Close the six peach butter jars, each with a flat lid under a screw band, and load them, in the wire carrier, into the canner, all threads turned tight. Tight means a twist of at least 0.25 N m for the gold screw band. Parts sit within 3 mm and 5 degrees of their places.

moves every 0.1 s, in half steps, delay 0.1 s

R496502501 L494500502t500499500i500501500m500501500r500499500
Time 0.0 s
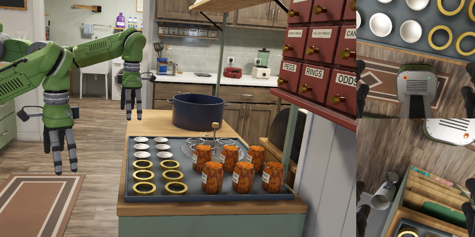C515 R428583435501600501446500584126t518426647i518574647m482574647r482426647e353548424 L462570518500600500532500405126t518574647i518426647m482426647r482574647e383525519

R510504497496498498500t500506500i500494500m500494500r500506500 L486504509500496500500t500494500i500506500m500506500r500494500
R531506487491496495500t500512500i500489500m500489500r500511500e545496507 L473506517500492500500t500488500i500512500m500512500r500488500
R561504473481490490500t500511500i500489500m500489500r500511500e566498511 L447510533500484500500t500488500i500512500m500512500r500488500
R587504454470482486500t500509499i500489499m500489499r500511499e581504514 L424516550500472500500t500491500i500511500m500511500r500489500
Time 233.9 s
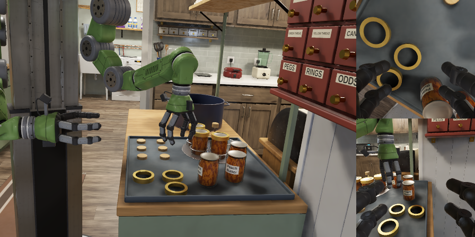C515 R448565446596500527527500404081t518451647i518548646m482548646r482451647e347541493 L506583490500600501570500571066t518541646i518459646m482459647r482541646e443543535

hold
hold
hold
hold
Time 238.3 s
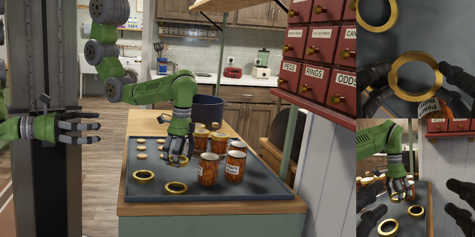C515 R448564447596500527527500404081t518451647i518548646m482548646r482451647e347541494 L509595485501600499543500590056t519535646i518463646m482465646r482534646e446551533

L536436496501422502500
L545460494500408500500
L549478493500402500500
L547486495501400502500e567484465
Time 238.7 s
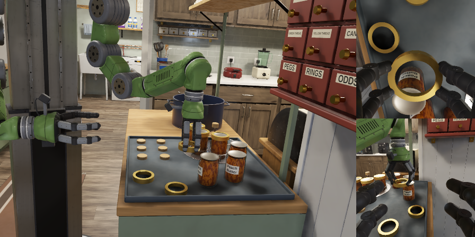C515 R448564447596500527527500404081t518451647i518548646m482548646r482451647e346541494 L519585483500600500478500598056t519535646i518463646m482465646r482534646e456547527

L547486495502398499500e565480469
L543486496500406497500
L536488499499418498500
L526490500499438498500
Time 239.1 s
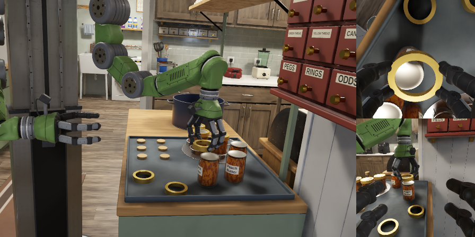C515 R448564447596500527527500404081t518451647i518548646m482548646r482451647e346541494 L530583482500600500420500560056t519535646i518463646m482465646r482534646e465544523

L514492501500460500500
L504494502500478500500
hold
L493496504500500497500
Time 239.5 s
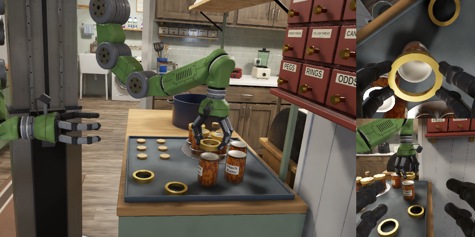C515 R448564447596500527527500404081t518451647i518548646m482548646r482451647e346541494 L533582482499600500410500543056t519535646i518463646m482465646r482534646e468544522

hold
L493498504
L495508504
L497526505
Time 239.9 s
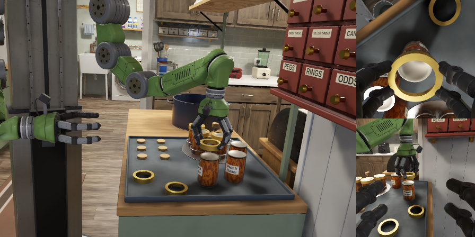C515 R448564447596500527527500404081t518451647i518548646m482548646r482451647e346541494 L533583482500600500410500543056t519535646i518463646m482465646r482534646e467544522

L497534505
L495528504
L495516504500500500500
L493508504
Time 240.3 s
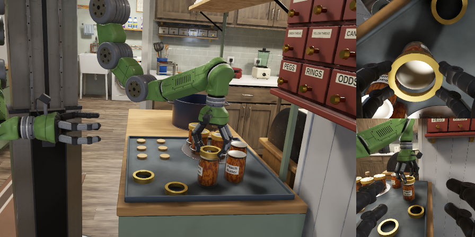C515 R448564447596500527527500404081t518451647i518548646m482548646r482451647e346541494 L534589482500600500410500543056t519535646i518463646m482465646r482534646e467547522

L493506504
L494508502
L494510502
L494510502
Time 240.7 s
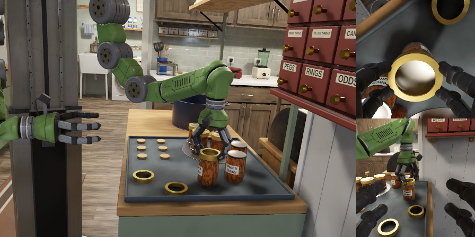C515 R448564447596500527527500404081t518451647i518548646m482548646r482451647e346541494 L534591482500600500410500543056t519535646i518463646m482465646r482534646e467548522

L495508504
L495506504
hold
L494506502
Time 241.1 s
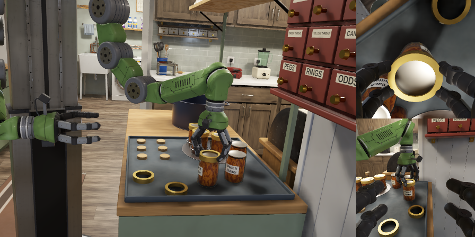C515 R448564447596500527527500404081t518451647i518548646m482548646r482451647e346541494 L534592482500600500410500543056t519535646i518463646m482465646r482534646e467549523

hold
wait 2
L495506504500518500500
L495508504500542500500
L494508502502572499500
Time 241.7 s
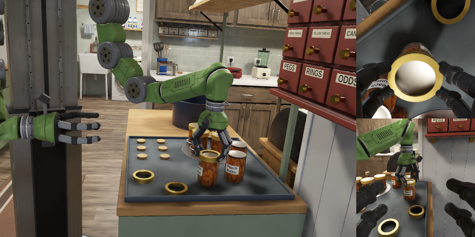C515 R448564447596500527527500404081t518451647i518548646m482548646r482451647e347541494 L534592482500600500414500551056t519535646i518463646m482465646r482534646e467548523

L494508502502598499500
L494508502500610500500i501539487m501538486r501462486
L493508504500614500500i501539487m501538486r501462486
L493508504500616500500i501539487m501538486r501463486
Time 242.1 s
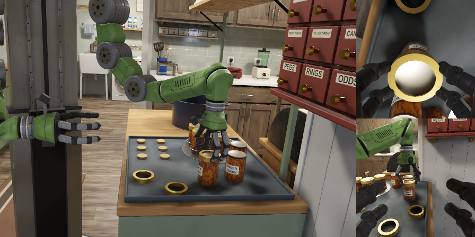C515 R448564447596500527527500404081t518451647i518548646m482548646r482451647e347541494 L534592482500600500469500595056t519535646i518463646m482465646r482534646e466547523

L493508504500616500500i501539487m501538486r501463486
L491508505500616500500i501539487m501538486r501463486
L492508506502616499500i501539487m501538486r501463486
L492508506502616499500i502539487m502538486r502463486
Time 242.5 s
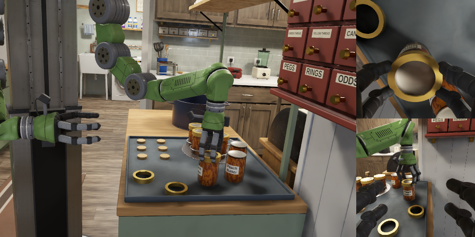C515 R448564447596500527527500404081t518451647i518548646m482548646r482451647e346541494 L534593482500600500552500585056t519535646i518463646m482465646r482534646e466545523

L494508505501616502500i502539488m502538487r502463487
L494508505501616502500i502539487m502538486r502463486
L495508507500616500500i502539487m502538486r502463486
L494508505500616500500i502539487m502538486r502463486
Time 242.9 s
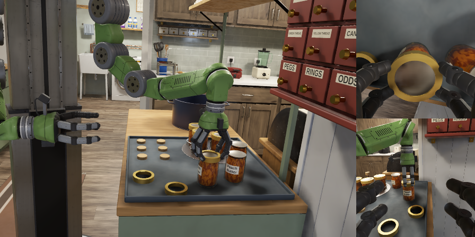C515 R448564447596500527527500404081t518451647i518548646m482548646r482451647e346541494 L534593482500600500599500516056t519535646i518463646m482465646r482534646e465542523

L494508505500616500500i502539488m502538487r502463487
L495508504500616500500i502539488m502538487r502463487
L495508504500616500500i502539487m502538486r502463486
Re510506481 L495508504500614500500i502539487m502538486r502463486e521476491
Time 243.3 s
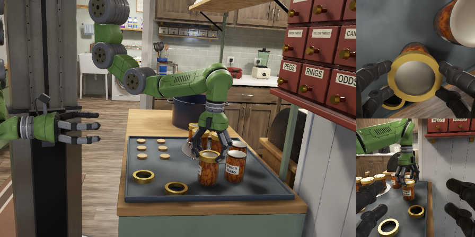C515 R448564447596500527527500404081t518451647i518548646m482548646r482451647e346541494 L534593482500600500583500444056t519535646i518463646m482465646r482534646e465541523

L495508504500616500500i502539487m502538486r502463486
L494508502500616500500i502539487m502538486r502463486
L493508501500616500500i502539488m502538487r502463487
L493508501500614500500i502539488m502538487r502463487
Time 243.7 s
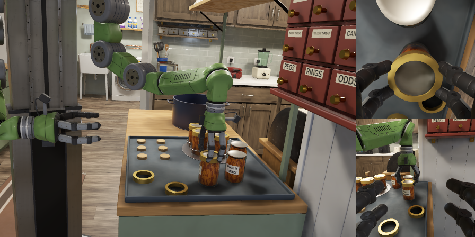C515 R448564447596500527527500404081t518451647i518548646m482548646r482451647e347541494 L534593482500600500512500401056t519535646i518463646m482465646r482534646e465537524

L491508502500608500500i502539487m502538486r502463486
L491508502500584500500i502539487m502538486r502463486
L491508502501556502500i502539487m502538486r502463486
L490508503501530502500i502539487m502538486r502463486
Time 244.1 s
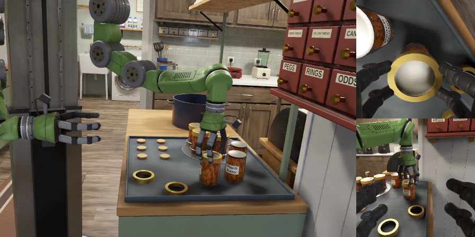C515 R448564447596500527527500404081t518451647i518548646m482548646r482451647e347541494 L534593482501600500437500422056t519535646i518463646m482465646r482534646e464534524

Li502539487m502538486r502463486
Li502539488m502538487r502463487
Li502539487m502538486r502463487
Rt500497500i500503500m500503500r500497500 L490506503501498502500i502539487m502538486r502463487
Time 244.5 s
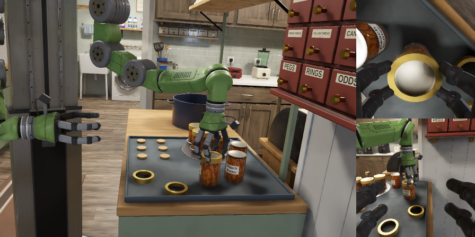C515 R448564447596500527527500404081t518451647i518548646m482548646r482451647e346541494 L534593482500600500431500428056t519535646i518463646m482465646r482534646e464534524

Rt500492500i500509500m500509500r500492500 L490504503501486502500i502539487m502538486r502463486
Rt500492500r500491500 L488498502500470500500i502539487m502538486r502463486
Rt500494500 L486490501500444500500i502539487m502538486r502463486
Rr500497500 L487480500500422500500i502539487m502538486r502463487
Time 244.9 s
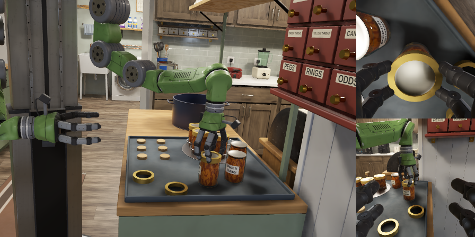C515 R448564447596500527527500404097t518444647i518556647m482556646r482443647e346541494 L533593482500600500450500414056t519535646i518463646m482465646r482534646e463535524

L487470500500408500500t499474492i502539487m502538486r502463487
L484468500500402500500i502539487m502538487r502463487
L484468500500402500500i503539487m502538487r502463487
L486468499500402500500i503539487m503538486r503463486
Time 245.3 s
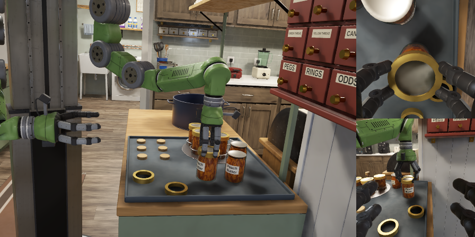C515 R448564447596500527527500404098t518443647i518557646m482557646r482442647e346541494 L531587481500600499519499402056t519535646i518463646m482465646r482534646e463536524

L486468499501402502500i503539487m503538486r503463486
L486470499501402502500i503539487m503538487r503463487
L486470499502402499500i503539487m503538486r503463487
L484470500502402499500i503539487m503538486r503463487
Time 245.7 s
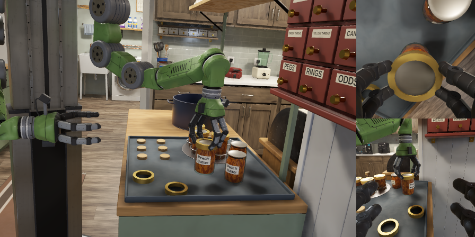C515 R448564447596500527527500404098t518443647i518557646m482557646r482442647e346541494 L529580481500600500581500441056t519535646i518463646m482465646r482534646e463536524

L484470500500402500500i503539487m503538486r503463486
L484470500500402500500i503539487m503538486r503463486
L486470499500402500500i503539487m503538486r503463486
R497502503 L486472499500402500500i503539487m503538486r503463487
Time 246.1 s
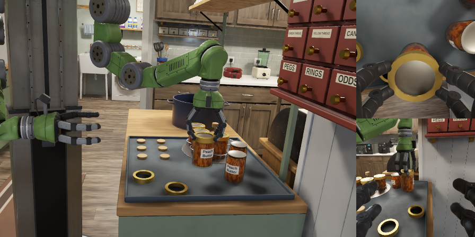C515 R448564447596500527527500404098t518443647i518557646m482557646r482442647e346541494 L527575480501600500600499502056t519535646i518463646m482465646r482534646e462536523

R510502510 L484472500501402502500i503539487m503538486r503463487
R529506520 L484470500500402503500i503539487m503538486r503463487
R555518535 L484468500500402500500i503539487m503538486r503463486
R579532549 L484470500500402500500i503539487m503538486r503463486
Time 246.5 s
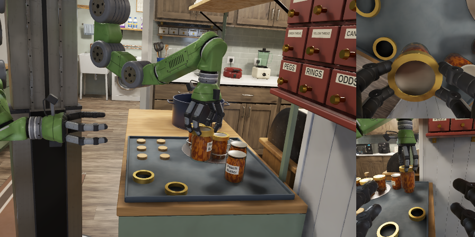C515 R456566451596500527527500404098t518443647i518557646m482557646r482442647e347542493 L526569480501600500565499576056t519535646i518463646m482465646r482534646e462534522

R595538556 L482470497498402501500i503539487m503538486r503463486
R601540557 L483470498498402501500i503539487m503538486r503463487
R607530557 L484470500500402500500i503539487m503538486r503463487
R610518555 L483472501500404500500i503539487m503538486r503463487
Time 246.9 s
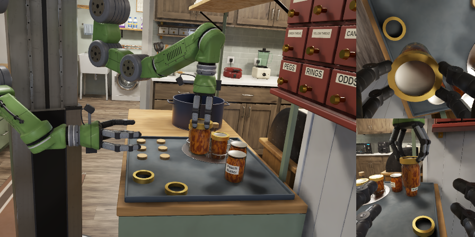C515 R476573461596500528528500404098t518443647i518557646m482557646r482442647e351545488 L524563479501600500506500600056t519535646i518463646m482465646r482534646e461529522

R607508552 L484474500498414501500i503539487m503538486r503463486
R598502544498500501500e569504477 L486478501498430501500i503539487m503538486r503463486e518458493
R572498531 L488484502500452500500i503539487m503538486r503463487
R544496518 L491488502502470499500i503539487m503538486r503463487
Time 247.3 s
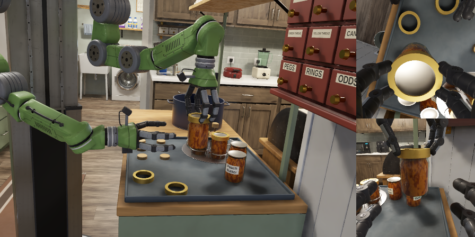C515 R500574472596500528528500404098t518443647i518557646m482557646r482442647e368549482 L522559478500600500447500585056t519535646i518463646m482465646r482534646e459521523

R518498509 L491492502500486500500i503539487m503538486r503463487
Li503539487m503538486r503463486
Li503539487m503538486r503463486
Li503539487m503538486r503463487
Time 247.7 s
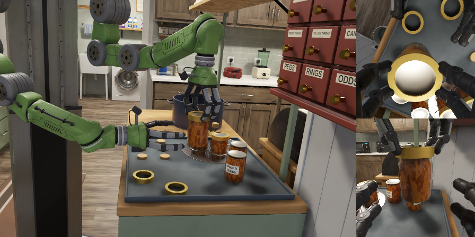C515 R503574473596500528528500404098t518443647i518557646m482557646r482442647e370549482 L522558478500600500441500581056t519535646i518463646m482465646r482534646e459520523

Li503539487m503538486r503463487
Li503539487m503538486r503463487
R495500504 Li503539487m503538486r503463486
Li503539487m503538486r503463486
Li503539487m503538486r503463487
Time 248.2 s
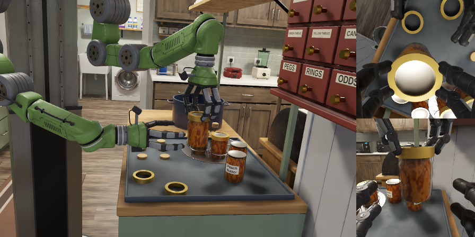C515 R504574473596500528528500404098t518443647i518557646m482557646r482442647e370549482 L522558478500600500442500581056t519535646i518463646m482465646r482534646e459521523

Li503539487m503538486r503463487
L493498504i503539487m503538486r503463487
R494500502 Li503539487m503538486r503463486
R507500505t500507500i500495500m500494500r500504500 Li503539487m503538486r503463486
R525498508 Li503539487m503538486r503463487
R543496514i500495500m500494500r500504500 Li503539487m503538486r503463487
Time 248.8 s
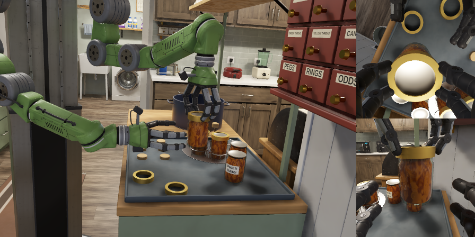C515 R505574474596500528528500404093t518446647i518555646m482555646r482444647e371549482 L522558478500600500442500581056t519535646i518463646m482465646r482534646e459521523

R555498517i500494500m500494500r500504500 Li504539487m503538486r503463487
R554498518i500494500m500494500r500504500 Li504539487m503538486r503463486
R540498514500500500500i500494500m500494500r500505500 Li504539487m504538486r504463487
R519498510t500502500i500494500m500494500r500505500 Li504539487m504538486r504463487
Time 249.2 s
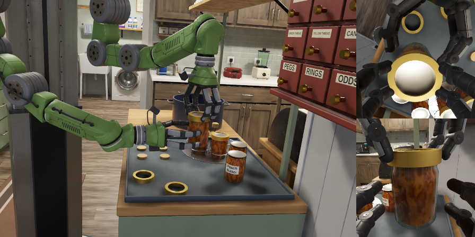C515 R519574477596500528528500404082t518449647i518548646m482547646r482449647e384547480 L522558478500600500442500581056t519535646i518463646m482465646r482534646e459521523

R505498506t500503500i500495500m500494500r500505500 Li504539487m504538486r504463487
R497498503t500504500i500495500m500494500r500505500 Li504539487m504538486r504463487
Rt500504500i500495500m500495500r500505500 Li504539487m504538486r504463487
Rt500504500i500495500m500495500r500505500 Li504539487m504538486r504463487
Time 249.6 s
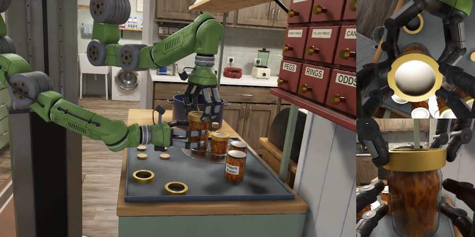C515 R521574478596500528528500404072t518453647i518542646m482540646r482455647e386546480 L522558478500600500442500581056t519535646i518463646m482465646r482534646e459521523

Rt500503500i500495500m500495500r500505500 Li504539487m504538486r504463487
Rt500504500i500495500m500500501r500505500 L494498502500510500500i504539487m504538486r504463487
Rt500505500i500500501m500501500r500501500 L493498504500532500500i504539487m504538486r504463487
R493498504t500505500i500501500r500500499 L491498502500560500500i504539487m504538486r504463487
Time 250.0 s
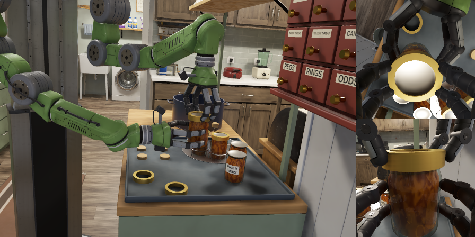C515 R521574477596500528528500404065t518458647i518539647m482540647r482458647e386546480 L522558478499600500451500587056t519535646i518463646m482465646r482534646e459520523

Rt500501500i500498500m500498500r500502500 L491498502500588500500i504539487m504538486r504463487
Rt500510499i500482497m500483498r500517498 L493498504499604498500i504539487m504538486r504463486
Rt500521496i500468492m500468493r500531494 L493498504499608498500i504539487m504538486r504463487
Rt500529493i500460487m500460487r500540488 L493498504500608500500i504539487m504538486r504463487e527496486
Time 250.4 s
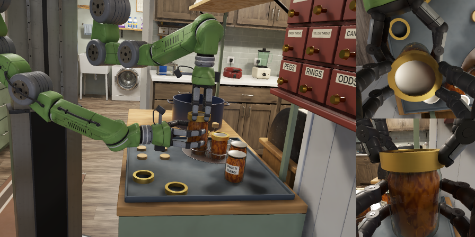C515 R521574478596500528528500404062t518459647i518538646m482538647r482459647e386546480 L522558478500600500511500599056t519535646i518463646m482465646r482534646e458518524

Rm500462487 L494498502500608500500i504539487m504538486r504463487e530502483
L494498502500608500500i504539487m504538486r504463487
Re536486491 L493496504502608499500i504539487m504538486r504463487e527502486
L493498504502608499500i504539487m504538486r504463487e529508484
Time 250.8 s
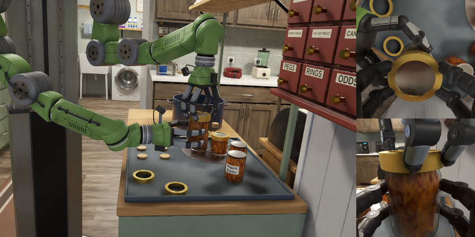C515 R521574478596500528528499404060t518460647i518536646m482536646r482460646e386546480 L522558478500600500586500552056t519535646i518463646m482465646r482534646e458516524

L493498504500610500500i504539487m504538486r504463487e530504486
L494496505500610500500i504539487m504538486r504463487e528504487
L494498505500608500500i504539487m504538486r504463487e528504487
L494498505500594500500i504539487m504538486r504463487e528502487
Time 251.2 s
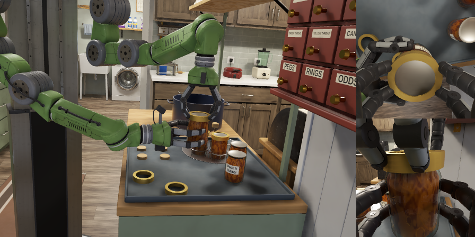C515 R521574478596500528528499404060t518460647i518536646m482536646r482460646e386546480 L522558478499600500598501482056t519535646i518463646m482465646r482534646e458517524

L494496505500570500500i504539487m504538486r504463487e528500487
L494496505500550497500i504539487m504538486r504463487e527502486
L495496504500544497500i504539487m504538486r504463487e527502486
L494498505502538499500i504539487m504538486r504463487
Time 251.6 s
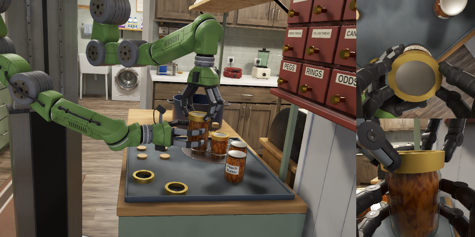C515 R521574478596500528528499404060t518460647i518536646m482536646r482460646e386546480 L522558478500600500575500434056t519535646i518463646m482465646r482534646e458517524

L494498505500526500500i504539487m504538486r504463487
L495496504500518500500i504539487m504538486r504463487
L495496504502514499500i504539487m504538486r504463487
L495496504502514499500i504539487m504538486r504463487e530504483
